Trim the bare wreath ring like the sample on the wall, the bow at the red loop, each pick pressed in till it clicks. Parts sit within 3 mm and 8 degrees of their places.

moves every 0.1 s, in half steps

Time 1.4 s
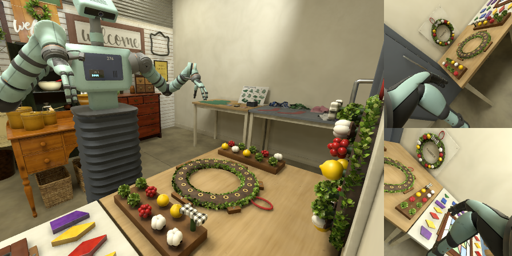C516 R408517385500600500563500422080t513490603i518589604m503590605e336521406 L510534540500600500437500578081t513510603i518411604m503411605e451526602

R496498501 L498496500
R498504500e476478483 L498502500e499472527
R498518500e444448457 L498518500e500436557
R496532501e436438450 L496532501e501430561
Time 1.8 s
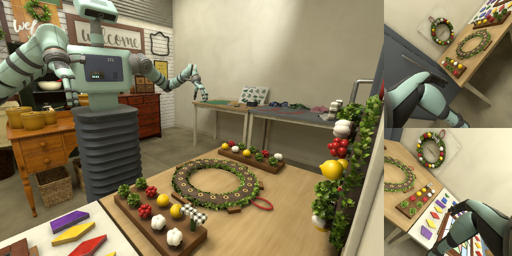C516 R408521385499600500563500422080t513490603i518589604m503590605e331515402 L510538540500600500437499578081t513510603i518411604m503411605e451520608

R496540501e446444458 L496538501e501442545
R498536498e461450469 L496534501e502456530
R496522499e471452479 L498524500e502462518
Re479452488 Le502462512
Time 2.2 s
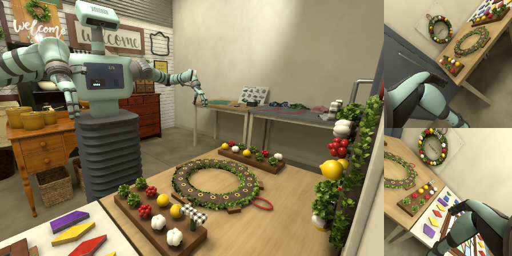C516 R408528385499600500562500422080t513490603i518589604m503590605e322505395 L510545540500600500437500578081t513510603i518411604m503411605e451509616

hold
hold
hold
hold
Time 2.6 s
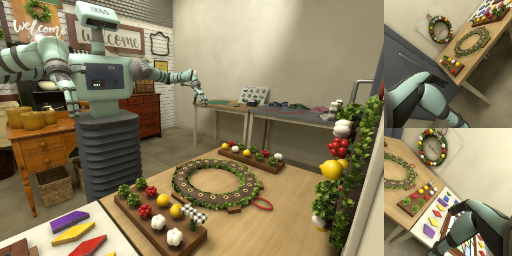C516 R407528385500600500563500422080t513490603i518589604m503590605e320501394 L510545540500600500437500578081t513510603i518411604m503411605e452506616

hold
B505503501
B515507503
B526512505
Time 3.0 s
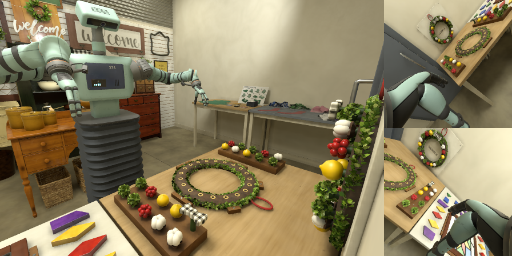C516 R411527384501600500563499422080t513490603i518589604m503590605e324501392 L512544540501600500437501578081t513510603i518411604m503411605e454506615

B535517507
B542521509
B549525511
B554527512
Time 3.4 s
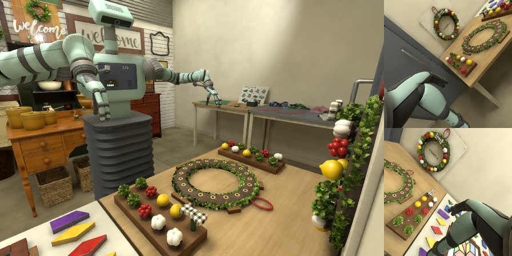C516 R436528375500600500565500424080t513490603i518589604m503590605e346501383 L533544534500600500435500576081t513510603i518411604m503411605e470506609

B557528512
B557528512
B556528512
B554527511
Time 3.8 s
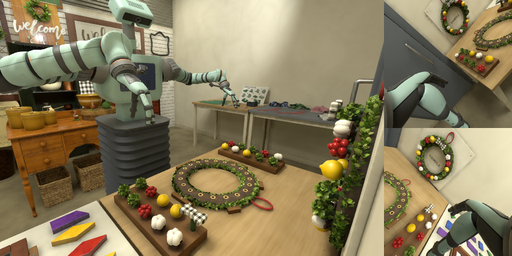C516 R467528366500600500568500427080t513490603i518589604m503590605e376501370 L558545528500600500432500573081t513510603i518411604m503411605e492506601

B549524510
B541520509
B533516507
B524512505
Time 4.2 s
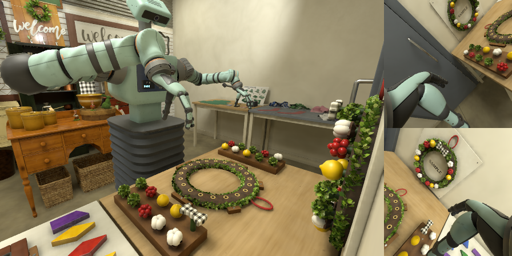C516 R489528360499600500570501428080t513490603i518589604m503590605e398501362 L576545525499600500430500571081t513510603i518411604m503411605e507506596

B514507503
hold
hold
hold
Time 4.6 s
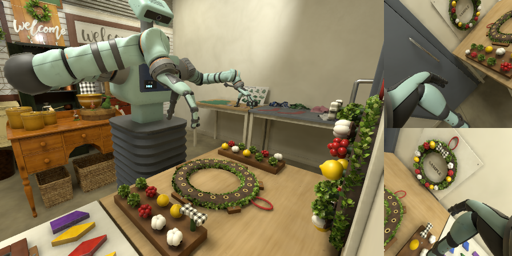C516 R490527360500600500570500429080t513490603i518589604m503590605e403501360 L577544525500600500430500571081t513510603i518411604m503411605e511506595

hold
hold
R504500497t500501501i500499501m500498500 L504500497t500499500i500501500m500502500
R491512498500494500500t500507501i500493501m500493500 L498506482500506500500t500493501i500507501m500507500
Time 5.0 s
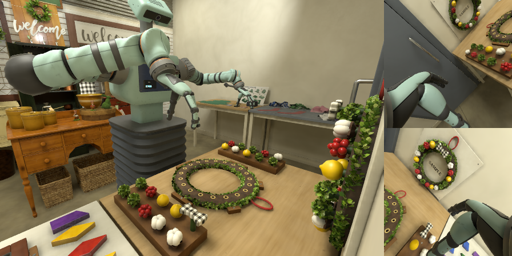C516 R491528360500600500571500429080t513491604i518588605m503589605e403501360 L577545524500600500430500572081t513509604i518412605m503412605e511506595

R477528497500486500500t500511501i500488501m500488500 L493516458500514500500t500489501i500512501m500512500
R466546493500480500500t500515501i500490500m500488500 L490528433500520500500t500485501i500514501m500512500
R459560490500474498500t500512500i500494499m500488500 L490538414500526500500t500487500i500512500m500512500
R457570489500470500500t500511500i500493499m500489500 L492542404498530498500t500492500i500505500
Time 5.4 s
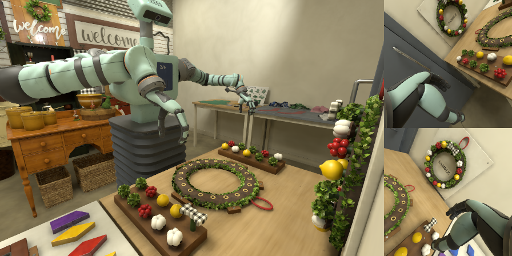C516 R483540358500600500582500442056t513506605i518575606m503574605e393507363 L576553508499600501443499582054t513494605i518428606m503426605e522507590

R455572489500468500500t500505500i500496500m500495500 L494542401498530498500t500495500i500503500m500503500
R455572489500470500500t500504500i500496500m500496500 L494542403500530500500t500498500m500501500
R455572489500470500500t500501500i500500499m500499500 L492542406500530500500i500501500
R455572491500468500500t500506500i500497500m500498500 L492544406498530500500t500491500i500505500m500504500
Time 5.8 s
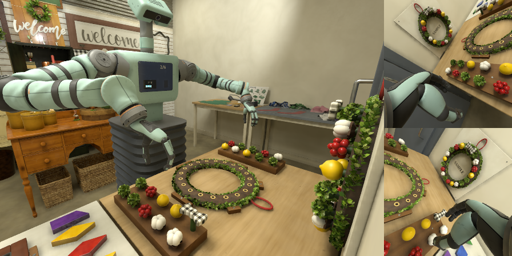C516 R474557355500600500593500463047t513510605i518571605m504569605e380513368 L575563487500600501463499593049t513491605i518429606m503428605e538510578

R457572491500468500500t500501500 L492542404498530500500t500499500i500500499m500501500
R461574492500470500500t500505499i500495500m500497499 L492544404498530498500t500499500i500501500m500501500
R468576494500470500500t500498500i500498500m500499500 L492548404498530498500t500502500i500501500m500502500
R479572496500474500500 L492552422498526500500
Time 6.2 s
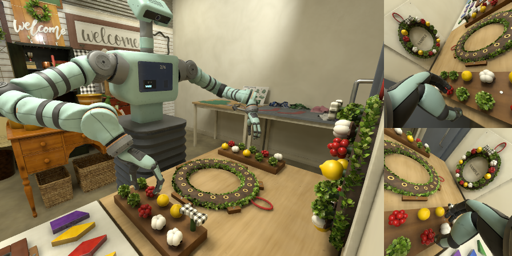C516 R467574354500600500599500485041t513513604i518567605m504567605e374517372 L574574466500600501485499599045t513488605i518432605m504431605e548524560

R489562498500482500500 L492554444498520500500i500501500
R494552501 L496552470
R496544503 L498546490
R498532502 L498534500
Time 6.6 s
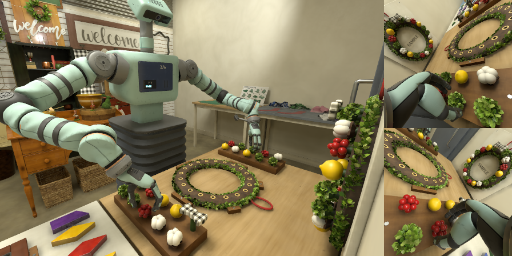C516 R466586353500600501600500491043t513511605i518567605m504567605e375523374 L574586460500600500491500600044t513489605i518432605m504432605e547533551

R498522502 L496522503
R498512502 L498512502
hold
hold
L498496500
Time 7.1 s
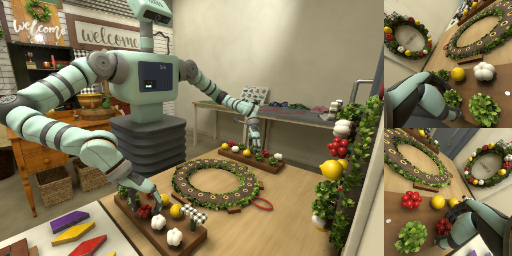C516 R466588353500600500600500491043t513511605i518567605m504567605e375526375 L573588461500600500491500600044t513489605i518432605m504432605e546535551

Rt500502500i500498500m500498500 Lt500499500i500502500m500502500
R498498500t500505500i500495500m500495500 L498498502t500496500i500505500m500505500
R500500500m500495500 L498500502i500505500m500505500
R500500502t500505500i500495500m500495500 Lt500495500i500505500m500505500
Rt500504500i500495500m500495500 Lt500495500i500505500m500505500
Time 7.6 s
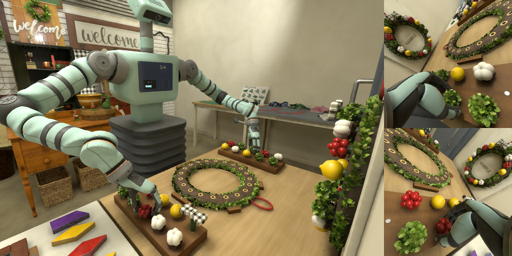C516 R466589353500600500600500491034t513516605i518563605m504562605e376526375 L573589461500600500491500600035t513485605i518437605m504437605e546535551

Rt500504500i500495500m500495500 L500498500i500505500m500505500
R498496500t500501500i500499500m500499500 L500496500t500501500i500501500m500503500
R498476500t500508499i500495499m500498499 L498478502t500493499i500504499m500502499
R500452502t501516496i500491497m500496498 L498452500t501485496i500509497m500504498
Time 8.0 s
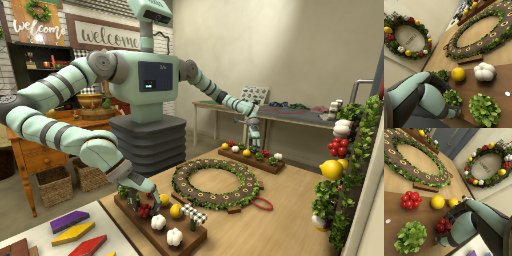C516 R466587353500600500600500491032t513516605i518561606m504560606e375525375 L573587461500600500491500600033t513485605i518440606m504440606e547534551

R512432508t502522494i500486496m500493497 L487432495t502477494i500513496m500506497
R527422513m500494498 L469420490500502500500m500506498
R552438524t502521494i499486497m500493498 L444438479i499513497m500507498
R579464537 L419466466
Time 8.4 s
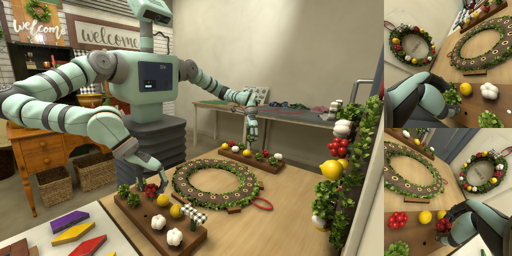C516 R472573356500600500600500491029t513518604i518560605m503559605e378519371 L567573458501600500492500600030t513483604i518440605m503440605e550528552

R595482541 L405484459
R597492543 L401492457
R597496545 L400496460
R597498545 L400498462
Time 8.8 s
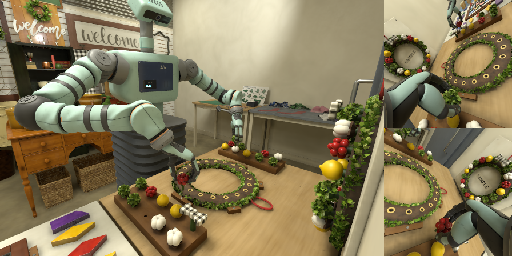C516 R494571365499600501600501491029t513518604i518561605m503559605e398526368 L546571448500600500492500600030t513482604i518440605m503441605e550534544

R593504544 L402506461
R589514543 L406516460
R566532531 L431532472
R536546517 L460544484
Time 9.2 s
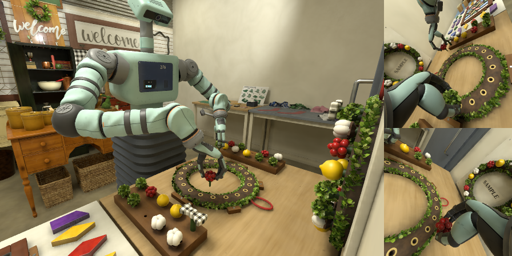C516 R513575374499600501600501491029t513518604i518561605m503559605e416531372 L527575440500600500492500600030t513482604i518440605m503441605e545545533

R514536509 L480534494
R503516505 L492516502
hold
hold
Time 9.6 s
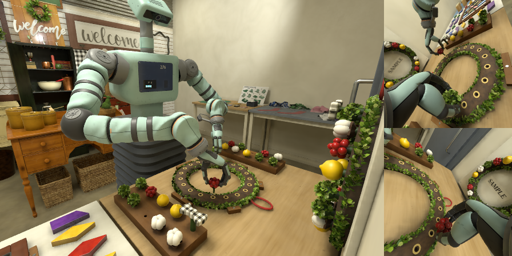C516 R515581375500600500600500491029t513518604i518561605m503559605e419534374 L524581439500600500492500600030t513482604i518440605m503441605e542548533

R498498500 L500498500
hold
hold
R498504500 L498504500
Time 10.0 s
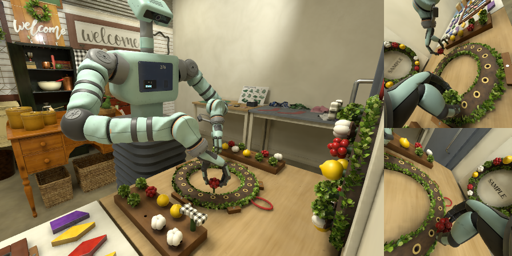C516 R515581375500600500600500491029t513518604i518561605m503559605e418534374 L525581439500600500492500600030t513482604i518440605m503441605e542548533

R496516501 L498516502
R498522500 L500524502
R498524500 L500526500
R498524502 L498524500
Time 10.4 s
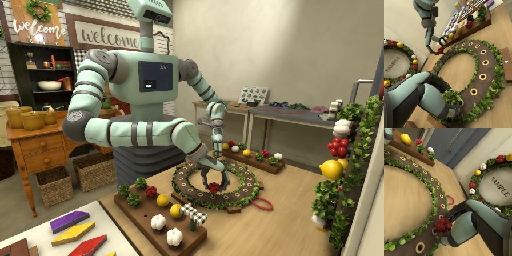C516 R515586375500600500600500491029t513518604i518560605m503559605e418536375 L525586439500600500492500600030t513483604i518440605m503441605e540549534

R498524500 L498522500
R498518500 L498518502
R498514500 L498514502
R498510502
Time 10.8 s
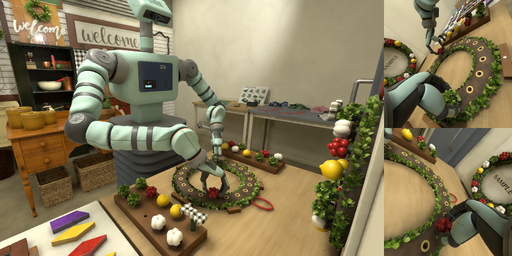C516 R515590374500600500600500491029t513518604i518560605m503559605e419538376 L525590439500600500492500600030t513483604i518440605m503441605e539550534

R500508502 L500508500
R500508502500498500500
hold
hold
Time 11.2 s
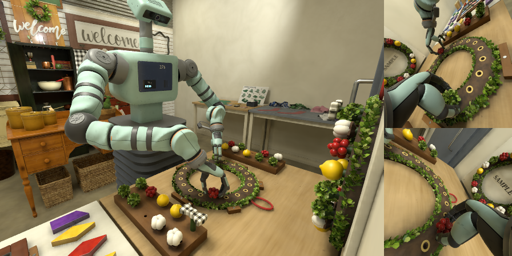C516 R515590374501600500600499491029t512518604i517560605m503559605e419538377 L525590439500600500492500600030t513483604i518440605m503441605e539550534

Rt502518496i500488497m501495499 Lt501482496i500511498m501505499
R498506502t501508499i500495499m500498500 L500506500t501492499i500505499m500502500
R498502502t500499500i500501500m500501500 L500502500t500501500i500499500m500499500
R500500502t500499500i500501500 L498500502t500501500
R500496502t500498500i500502500m500502500 L498496502t500501500i500498500m500498500
R498474502t500498500i500502500m500502500 L498476502t500502500i500498500m500497500
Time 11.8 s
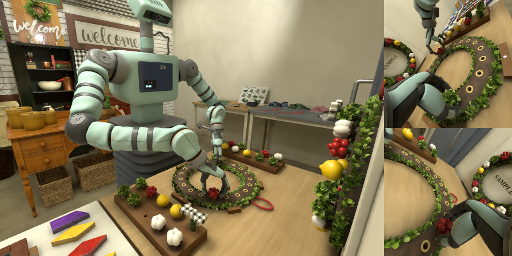C516 R515590374500600500600500491033t512515604i517562605m503560605e419538376 L525590439500600500492500600034t513485604i518439605m503439605e539550534

R496448503t500496500i500504500m500505500 L498452502t500504500i500495500m500495500
R489430496t500495500i500505500m500506500 L511440512t500504500i500495500m500494500
R479420486t500497500 L526438525
R460434467 L543456540t500501500i500498500
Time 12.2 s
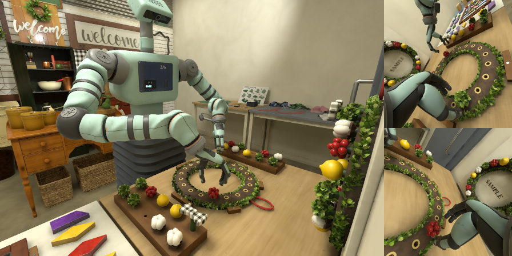C516 R513576373500600500600500491043t512511604i518567605m503566605e416532372 L528578442500600500492500600043t513489605i518434605m503434605e544545536

R438456450t501500500 L560478553
R426478440m501501500 L565490558
R421490437 L568496559
R419498435 L568498559
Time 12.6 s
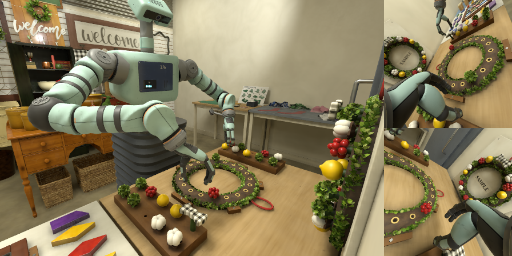C516 R498570360500600500600500491044t513511604i518567605m504568605e402525368 L542576454500600500492500600044t513489605i518433605m503433605e548533550

R421500435 L568498559
R423508436 L568502561
R426520440 L566506560
R443536455 L553516548
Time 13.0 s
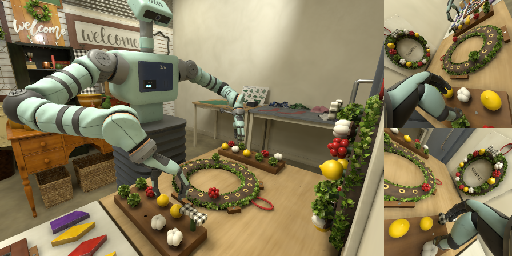C516 R481573346500600500600500492044t513511604i518567605m504568605e389521368 L557576467500600500492500600044t513489605i518433605m503433605e548520562

R468552474 L538530533
R485556489 L520540518
R496548499 L508542507
R498534502 L500534502
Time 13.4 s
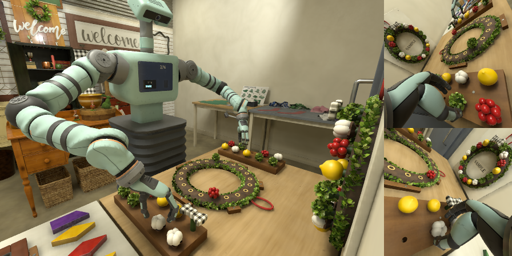C516 R477585342500600500600500491044t513511604i518567605m504568605e388526371 L563585472500600500492500600044t513489605i518433605m503433605e547521564

R498522502 L498522502
R498512502 L496510503
hold
L498498500
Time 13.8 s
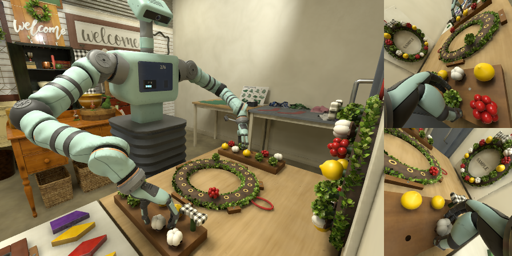C516 R477588342500600500600500491044t513511604i518567605m504568605e389528371 L562588472500600500492500600044t513489605i518433605m503433605e546523563

hold
Rt500502500i500498500m500499500 Lt500498500i500501500m500501500
R498498500t500505500i500495500m500495500 L498498500t500494500i500505500m500505500
R498500500t500505500 L498500500
Rt500505500i500495500m500495500 Lt500495500i500505500m500504500
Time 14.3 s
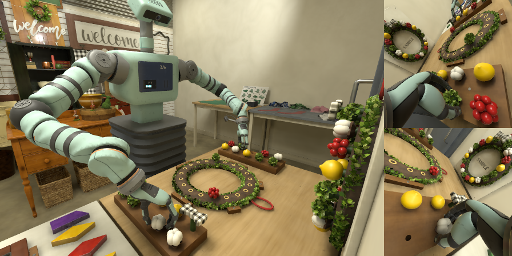C516 R477589342500600500600500491036t513515604i518563605m504564605e389528371 L562589472500600500492500600035t513485605i518437605m503437605e546524563

Rt500504500i500495500m500495500 Lt500496500i500505500m500504500
Rt500504500i500495500 L498498502t500501500i500499500m500504500
Rt500499500i500500499m500495500 L498496502i500499500m500504500
R498478502t500502500i500498500m499500500 L498478502t500497499i500502500m501500500
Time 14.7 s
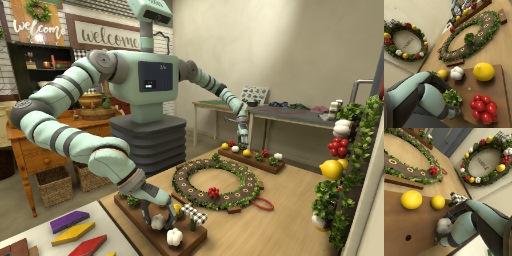C516 R477588342500600500600500491033t513515605i518561605m504560605e389528371 L562588472500600500492500600034t513486605i518437605m503440605e546524563

R498452502t501511498i500493498m500498499 L498454500t501488498i500507499m501502499
R501432512t501519495i500488497m500496498 L496436493t501485497i500509498
R504422528t501522494i500486496m500494498 L494428481t501486497i500509498m500504499
R509438553m500494498 L487440458t501486497
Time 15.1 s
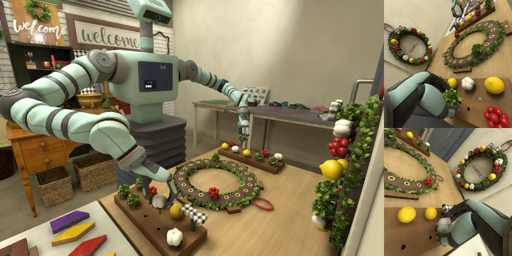C516 R478574347500600500600500491029t512518604i518560605m503560605e386521369 L562575468500600500492500600030t513482604i518439605m504439605e549516563

R515464581t502520495i499486497 L480460435t501485497i499509498
R516482595 L477478419i499510498
R517494599 L476490415
R517498601 L474496416t501484496m500505499
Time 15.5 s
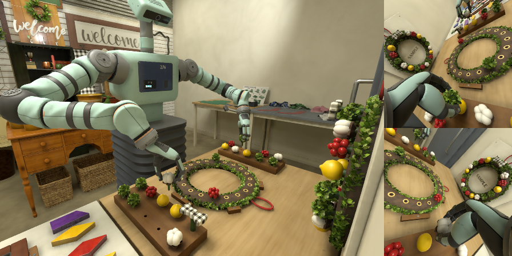C516 R481571367500600500600500491029t512518604i518560605m503559605e385521369 L557571451500600500492500600030t513482604i518439605m503439605e554523549

R517496601 L474496416t502482495i499512497
R517496601 L474496414t502480495i499513497m500506498
R517498601 L474498416
R517508599 L477508419i500513497
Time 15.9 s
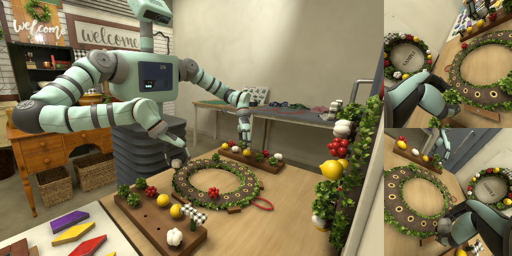C516 R485571389500600500600500491029t512518604i518560605m503559605e390528371 L552572431500600500492499600030t513482604i517439605m503440605e556531530

R515518593 L479522427
R512532567 L483534448
R506544538 L491540475
R502534518 L494530493
